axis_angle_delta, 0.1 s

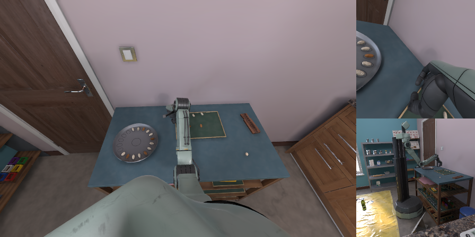R 385 575 886, -1 -4 -100, 21 98 -4, 10, tips 22 35 129, 24 77 130, 8 53 90, -13 49 79. Base. Camera 75 63 1602, 37 53 -76, 82 -58 0

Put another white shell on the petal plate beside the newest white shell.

position: 5.4 0.2 0.0; rotation: 0.17 -0.13 -0.98 4.6; gripper: 1.1; thumb: 0.0 0.0 0.0; index: 0.0 0.0 0.0; middle: 0.0 0.0 0.0; ring: 0.0 0.0 0.0
base: 0.0 0.0 0.0
